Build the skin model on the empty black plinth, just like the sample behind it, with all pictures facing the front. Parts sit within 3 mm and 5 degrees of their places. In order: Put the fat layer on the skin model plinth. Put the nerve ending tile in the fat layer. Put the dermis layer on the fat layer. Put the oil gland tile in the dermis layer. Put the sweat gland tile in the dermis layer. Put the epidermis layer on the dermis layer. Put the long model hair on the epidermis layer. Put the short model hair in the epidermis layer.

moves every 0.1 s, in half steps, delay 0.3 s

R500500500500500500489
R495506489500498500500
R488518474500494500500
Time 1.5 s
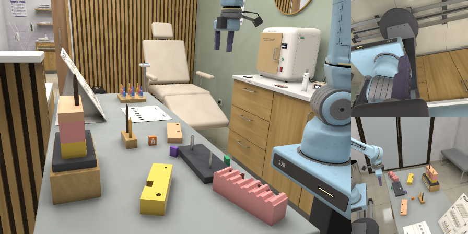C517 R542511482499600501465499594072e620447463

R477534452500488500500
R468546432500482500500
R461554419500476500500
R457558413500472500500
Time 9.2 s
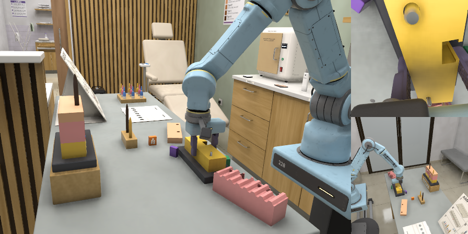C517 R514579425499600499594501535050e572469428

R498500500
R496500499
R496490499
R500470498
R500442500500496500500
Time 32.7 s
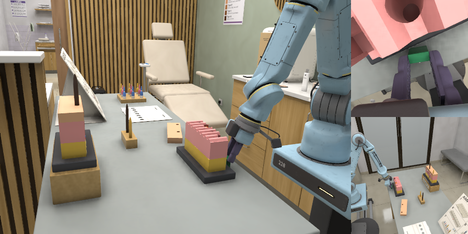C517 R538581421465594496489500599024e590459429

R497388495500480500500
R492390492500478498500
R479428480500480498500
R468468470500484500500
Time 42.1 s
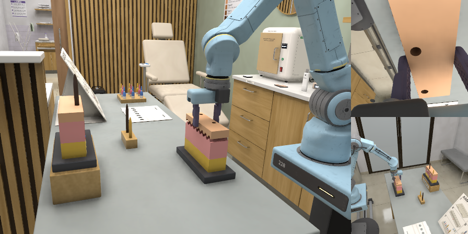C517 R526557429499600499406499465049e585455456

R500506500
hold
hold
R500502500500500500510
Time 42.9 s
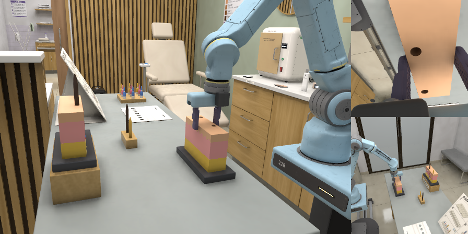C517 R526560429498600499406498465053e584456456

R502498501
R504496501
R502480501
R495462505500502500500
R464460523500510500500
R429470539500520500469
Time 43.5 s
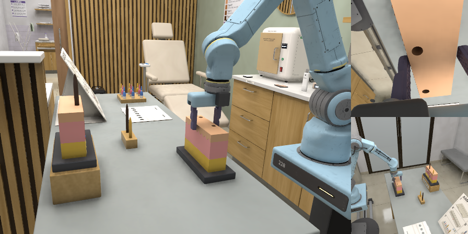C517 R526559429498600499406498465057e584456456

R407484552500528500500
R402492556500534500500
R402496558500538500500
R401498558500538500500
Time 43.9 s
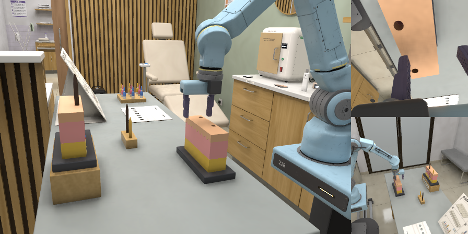C517 R519552434498600499404498472056e584456457

R402498558500538500500e433544503
R402498556500540500500
R402496554500538500500
R402496558500534500500
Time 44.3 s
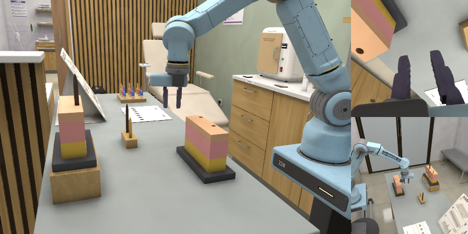C517 R497550446499600500400499499026e570463460

R410500554500530500500
R420502545500524502500
R444510532500516502500
R466518520502510500500
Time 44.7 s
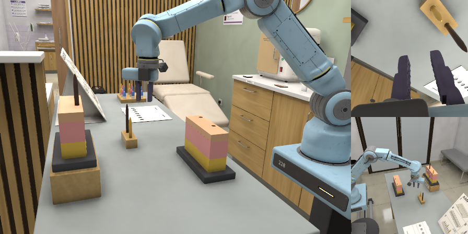C517 R476549459499600499404499528026e554476462

R483514508500506500500
R494506501
hold
hold
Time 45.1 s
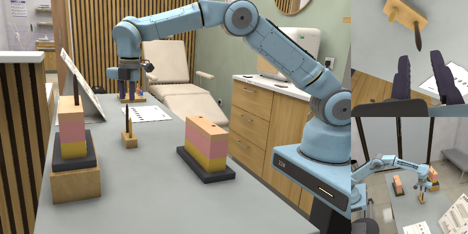C517 R463551467499600500409499541026e544488464

R500520500
R500540500
R500552500
R500552500
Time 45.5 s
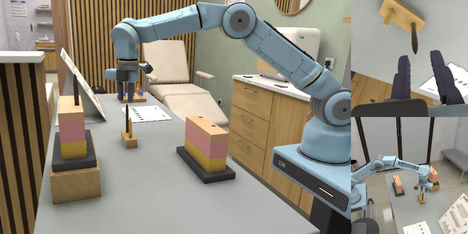C517 R462552467499600500409499542026e543489464

R500548500
R498544500
R499530502
R497514503502500500482
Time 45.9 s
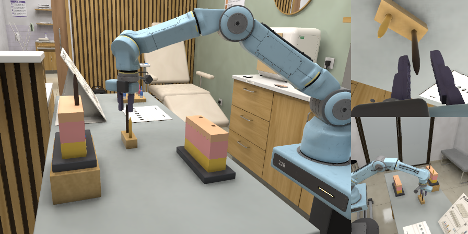C517 R462562467499600499409499542026e542491465

hold
R498500499500500500500
R500500500
hold
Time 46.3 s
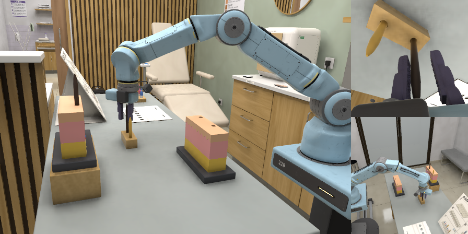C517 R461569467499600500409499542025e540494465

hold
R500496500500500500497
R500478500
R500452500
R501420498
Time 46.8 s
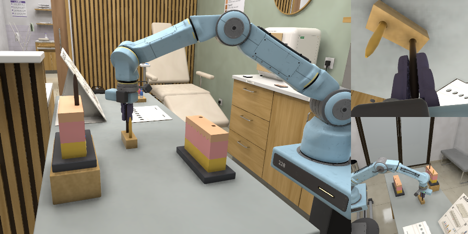C517 R461569467499600500409499542009e540494465

R509400494
R539408474
R571432453
R590456436
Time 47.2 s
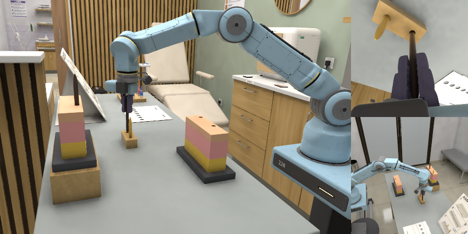C517 R461559467499600500409499542009e542491465

R598470434
R600476434
R600478434
R599480432
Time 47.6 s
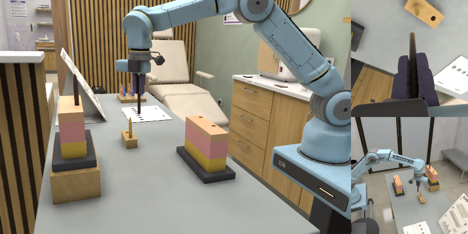C517 R475543458499600500409499542009e555475460

R599478432
R601476431
R598478434
R592486438
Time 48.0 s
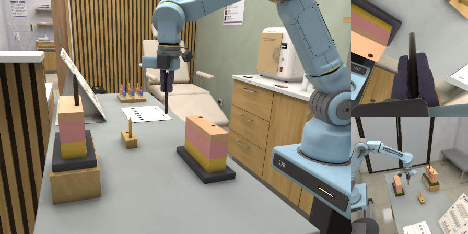C517 R496538443499600500409499542009e574461455

R581496444
R556514460
R530526481
R511522493
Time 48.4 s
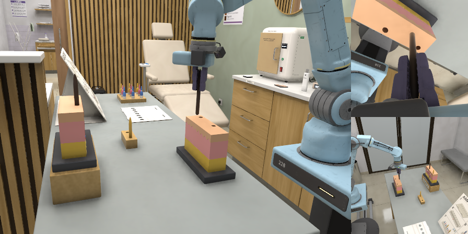C517 R518534429499600500409499542009e591453452

hold
hold
hold
R500502498
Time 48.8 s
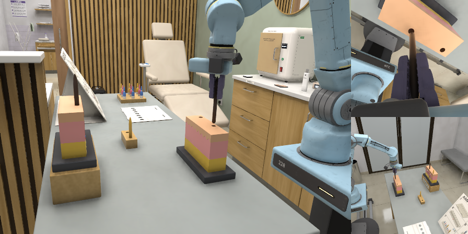C517 R526538423499600500409499542009e595452451

R500506498
R500508498
R500506500
R500508500
R500512500
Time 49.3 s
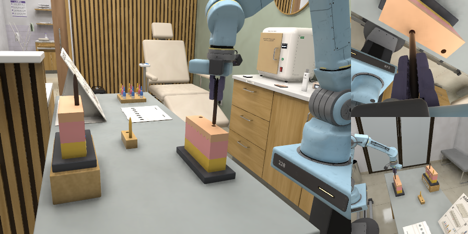C517 R526539423499600500409499542009e595452451

R500516500
R500518500
R500522500
R500528500
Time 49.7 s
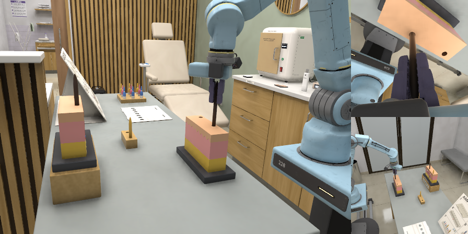C517 R526541423499600500409499541009e594452451

R500538500
R500544500
R500534500
R500518500
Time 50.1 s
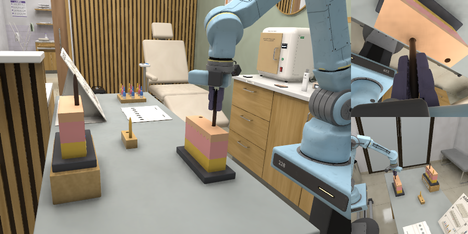C517 R526547423499600500409499541009e592453450

R500506500
R500502500
hold
hold
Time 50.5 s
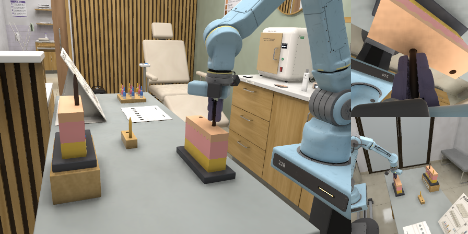C517 R526553423499600500409499541009e588455449

R500500500498500500510
hold
hold
hold
R502500500
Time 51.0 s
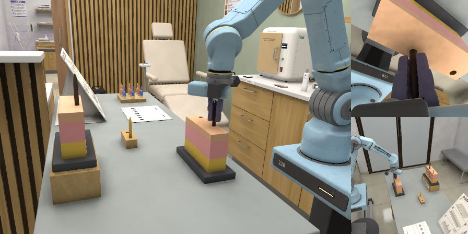C517 R526553423499600499409499542011e588455449

R504500499
R505488497
R503466497
R500438500
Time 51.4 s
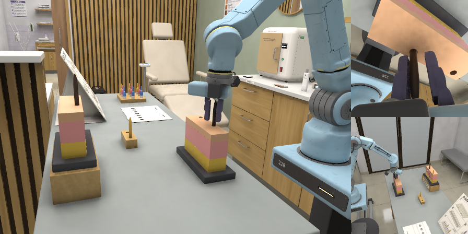C517 R527553423499600499409500541019e588455449

R498408500
R489406507
R467426518
R440468532502500500506
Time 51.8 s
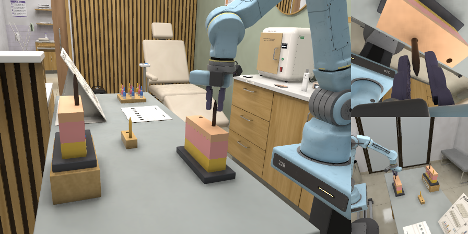C517 R527543423499600499409499542019e592453450

R418516544
R405548549
R403556551
R404556553
